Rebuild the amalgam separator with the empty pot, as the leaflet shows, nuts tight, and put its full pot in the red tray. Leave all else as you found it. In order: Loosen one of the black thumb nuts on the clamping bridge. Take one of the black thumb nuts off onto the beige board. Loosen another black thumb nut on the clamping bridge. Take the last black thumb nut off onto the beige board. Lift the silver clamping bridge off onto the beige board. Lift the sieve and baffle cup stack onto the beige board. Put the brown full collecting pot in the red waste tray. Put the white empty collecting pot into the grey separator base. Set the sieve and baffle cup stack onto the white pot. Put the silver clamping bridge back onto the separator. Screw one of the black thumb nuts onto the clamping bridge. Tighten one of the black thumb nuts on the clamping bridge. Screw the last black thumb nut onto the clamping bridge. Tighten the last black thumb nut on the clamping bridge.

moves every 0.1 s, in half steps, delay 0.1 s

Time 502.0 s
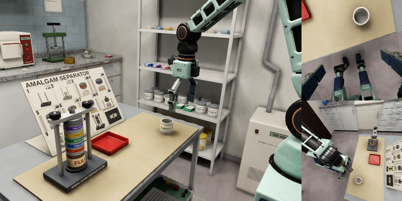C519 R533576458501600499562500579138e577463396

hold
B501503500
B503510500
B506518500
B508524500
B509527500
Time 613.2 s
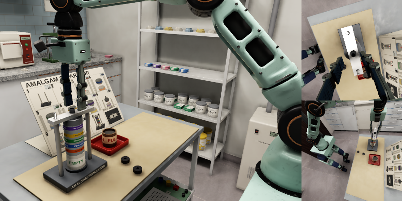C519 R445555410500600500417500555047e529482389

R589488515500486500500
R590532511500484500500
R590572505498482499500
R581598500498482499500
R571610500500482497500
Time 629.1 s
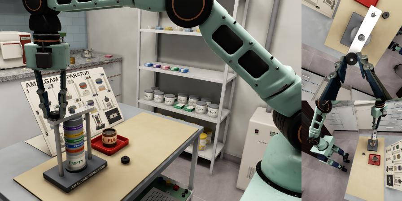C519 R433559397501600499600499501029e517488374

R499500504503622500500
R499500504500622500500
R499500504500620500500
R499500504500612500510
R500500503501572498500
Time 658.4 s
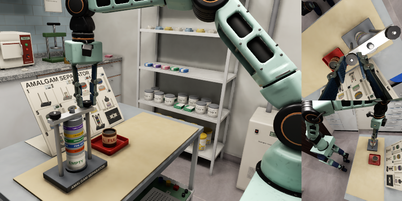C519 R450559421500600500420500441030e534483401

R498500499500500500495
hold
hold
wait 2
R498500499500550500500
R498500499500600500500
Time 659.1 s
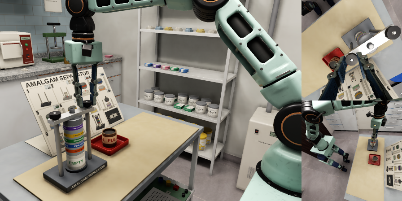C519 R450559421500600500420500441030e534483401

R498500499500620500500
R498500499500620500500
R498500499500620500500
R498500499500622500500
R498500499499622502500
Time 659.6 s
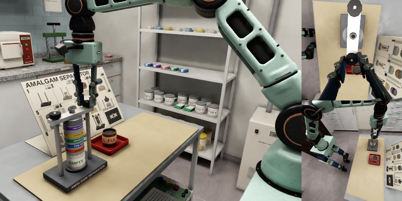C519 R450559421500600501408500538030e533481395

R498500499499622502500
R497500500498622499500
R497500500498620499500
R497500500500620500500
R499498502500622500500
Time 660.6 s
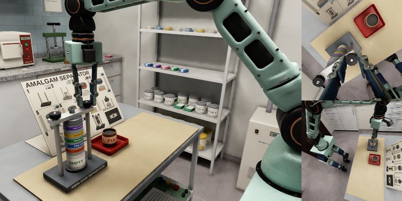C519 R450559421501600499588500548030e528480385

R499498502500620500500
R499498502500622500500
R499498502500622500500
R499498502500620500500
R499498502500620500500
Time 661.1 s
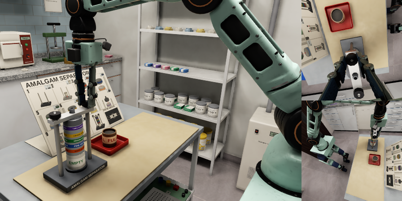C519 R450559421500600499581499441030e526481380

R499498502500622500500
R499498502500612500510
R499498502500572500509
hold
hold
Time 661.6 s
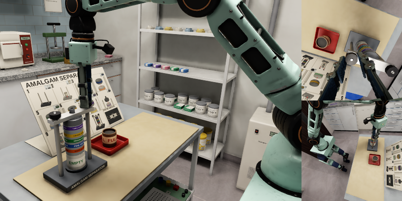C519 R449559421500600500497500400038e524482375

R502502501500492500500
R502502501500450500500
R500500500500404500500
R500500500500384500500
R500500500500380500500
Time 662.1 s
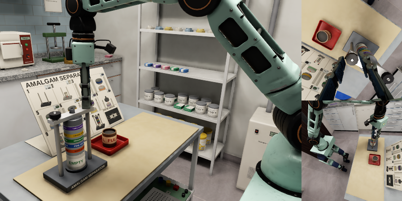C519 R449559421500600499531500405039e525481377

R500500500502378501500
R500498500502380501500
R501498498500380500500
R500500500501380498500
R500502500500382500500
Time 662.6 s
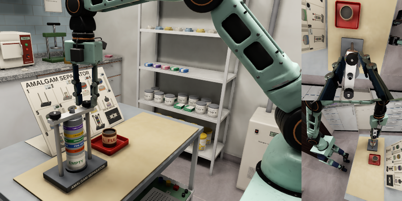C519 R449559421500600499599500487039e527480382

R500500500500380500500
R500500500500380500500
R500500500500378500500
R500500500500380500500
R500500500500380500500
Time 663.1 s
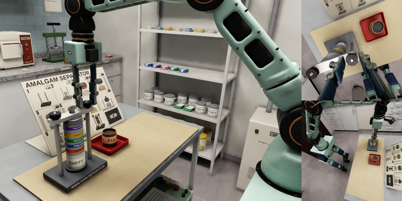C519 R449559421501600499555500584039e529481387

R500500500502378501500
R500500500502380501500
R500500500500380500500
R500502500500380500500
R500500500500380500500
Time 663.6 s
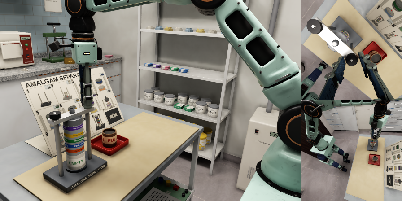C519 R449559421500600500448500586039e532481393

R501500498500378500500
R500500500502380501500
R500502500502380501500
R500500500500380500500
R500500500500388500488
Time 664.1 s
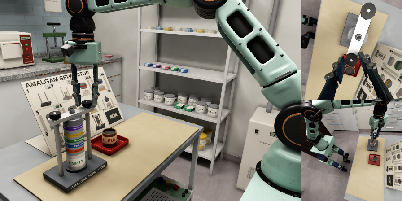C519 R449559421500600500400500490039e534482398

R500500500500430500500
hold
hold
hold
R498500499500500500494
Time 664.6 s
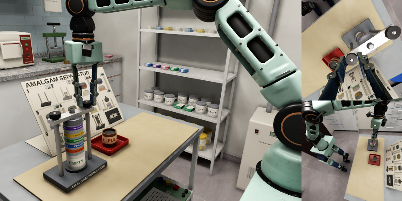C519 R450559421500600500419500441031e534483401

hold
hold
R498500499500550500500
R498500499500600500500
R498502499500618500500
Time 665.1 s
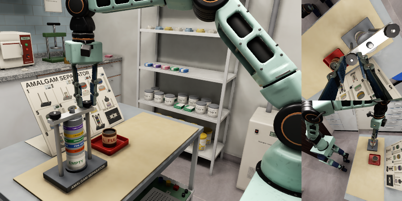C519 R450559421500600500412500453031e534483400

R498500499500620500500
R498500499500620500500
R498500499500620500500
R498500499498620499500
R498500499498622499500
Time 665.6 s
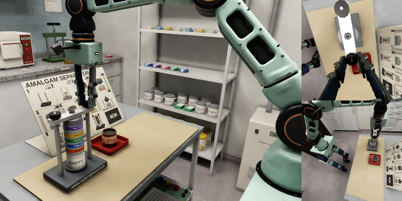C519 R450559421500600500419500558031e532481394

R497500500500620500500
R497500500500620500500
R497500500499622502500
R499500502499620502500
R499500502499620502500
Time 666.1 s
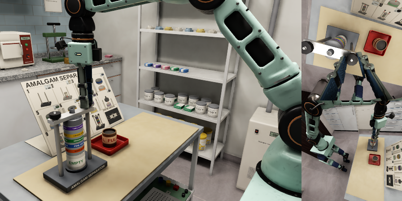C519 R450559421501600500518500598031e530480389

R499500502499622502500
R499500502499620502500
R499500502499620502500
R499500502499620502500
R499500502500620500500
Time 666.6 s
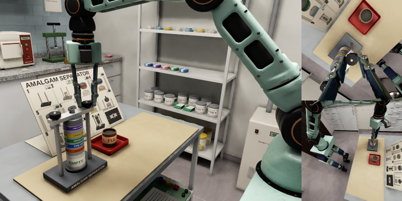C519 R450559421501600500596500526031e528480384

R499500502500620500500
R499500502500622500500
R499500502500622500500
R499500502500622500500
R499500502500620500500
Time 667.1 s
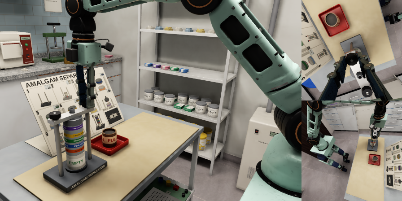C519 R450560421500600499566500425031e526481378

R499500502500612500510
R499500502500572500508
hold
hold
R503500500500492500500
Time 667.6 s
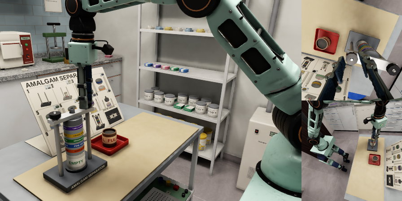C519 R449560421500600500495500400039e524482375

R503500500500450500500
R500500500500404500500
R500500500500382500500
R500500500500380500500
R500500500500380500500
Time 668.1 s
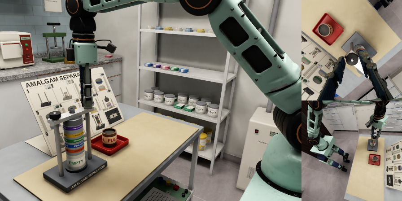C519 R449560421500600499551500414039e525481378

R500500500500380500500
R500500500502380501500
R500500500502380501500
R500500500500380500500
R500500500501380498500
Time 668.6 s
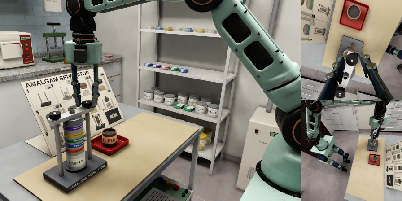C519 R450560421500600500600500509039e528480383

R500502500500378500500
R498500499500380500500
R500500500500380500500
R500500500500380500500
R500500500500378500500
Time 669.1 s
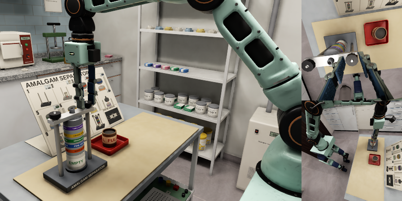C519 R449560421501600500536500593039e530481388

R500500500502380501500
R500500500502380501500
R500500500500388500484
R500500500500430500500
R500500500500474500500
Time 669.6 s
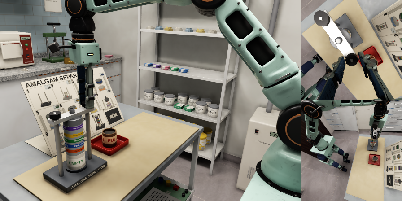C519 R449560421500600500432500574039e532481393

hold
hold
hold
hold
R500500500500502500490
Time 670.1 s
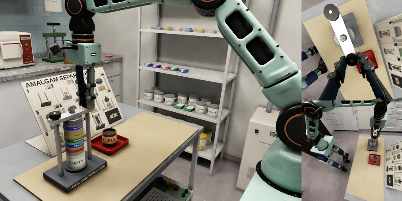C519 R449560421501600500424501565030e532481394

hold
hold
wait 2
R499500502500550500500
R499500502500600500500
R500500500500620500500
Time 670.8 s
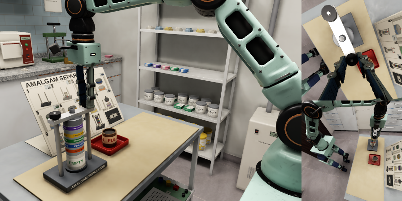C519 R449560421501600500434500575030e532481393

R500500500500620500500
R500500500500620500500
R500500500500620500500
R500500500498620499500
R500500500498620499500
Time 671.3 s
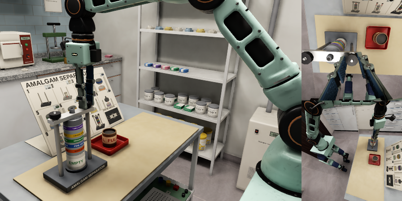C519 R449560421501600500539500592030e530480388

R500500500499620502500
R500500500499618502500
R500500500500596500500
R500498500500574500500
R500498500499566502500
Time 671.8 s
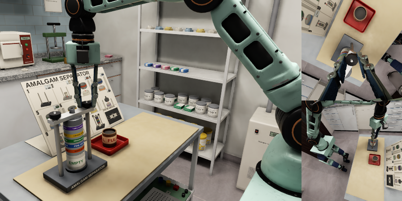C519 R450560421501600500599499512030e527481383

R500498500500564500500
R499498502500564500500
R499498502500562500500
R499498502500562500500
R499498502500564500500
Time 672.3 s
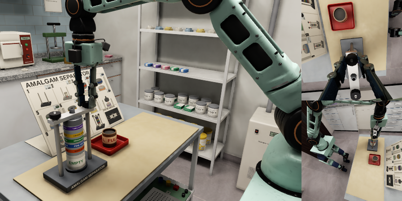C519 R450560421500600499588499453030e526481380

R499498502500564500500
R499498502500564500500
R499498502500566500500
R500500500500500500500
hold
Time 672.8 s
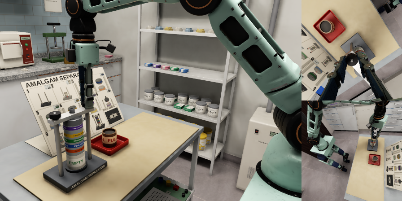C519 R450560421500600500548499412030e525481377

hold
hold
hold
R500498500500502500500
R500498500500522500500
R500498500502540501500
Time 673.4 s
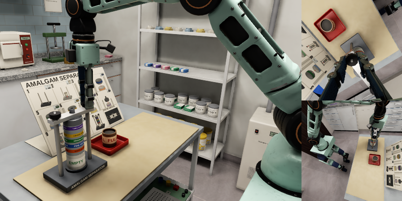C519 R450560421500600499556499417030e525481378

R500498500502534501500
R500498500500518500500
hold
hold
hold
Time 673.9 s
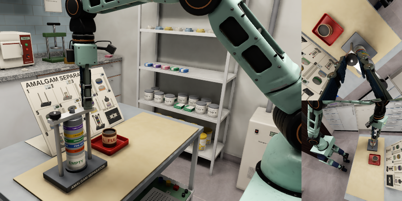C519 R450560421500600500541500409030e525481377

hold
R502496501
hold
hold
R502496501500502500515
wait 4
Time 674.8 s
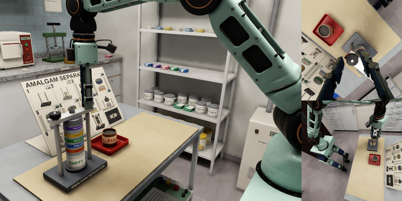C519 R450560421500600500540500408045e525481377

hold
R501490498
R501470498500498500500
R512454492500478500535
R528452482500448500500
R543452471500422500500
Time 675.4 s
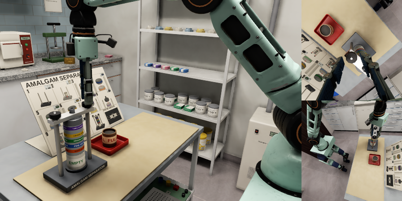C519 R451554421500600500546500411047e527479377

R553452466501404498500
R555454463501396498500
R554458464500400500500
R545466472500418500500
R531474479500440497500
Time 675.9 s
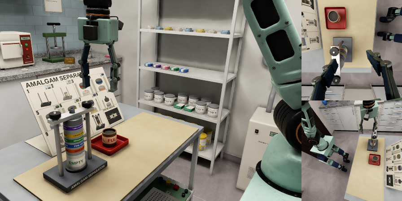C519 R464542412499600500597501475080e543468374

R516486487500466497500
hold
hold
R500500500500500500500
hold
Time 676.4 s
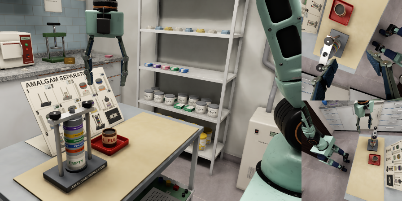C519 R468538409500600500600500505080e549465373

hold
hold
hold
R499502502
hold
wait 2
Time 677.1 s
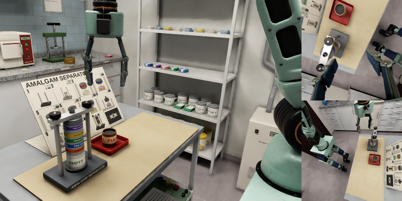C519 R468539409500600500600500505080e549465373

hold
hold
hold
hold
hold
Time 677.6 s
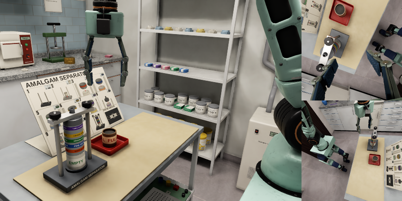C519 R468538409500600500600500505080e549465373

hold
hold
hold
hold
hold
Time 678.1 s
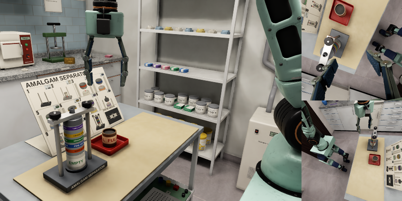C519 R468538409500600500600500505080e549465373

done
